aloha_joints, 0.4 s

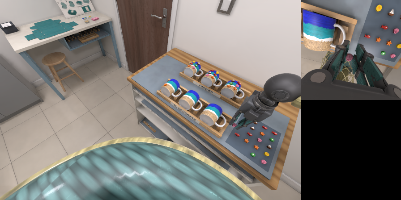R joints 104 55 77 133 95 82 -90, 537 -165 936, 2 3 -100, -24 -97 -4, 19. Torso joints 597. Base. Camera 113 37 1438, 52 31 -80, 52 -86 0
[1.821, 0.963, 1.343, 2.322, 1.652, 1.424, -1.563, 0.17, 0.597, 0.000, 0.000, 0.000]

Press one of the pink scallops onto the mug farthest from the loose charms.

[1.785, 0.807, 1.414, 2.257, 1.666, 1.329, -1.465, 0.00, 0.598, 0.000, 0.000, 0.000]
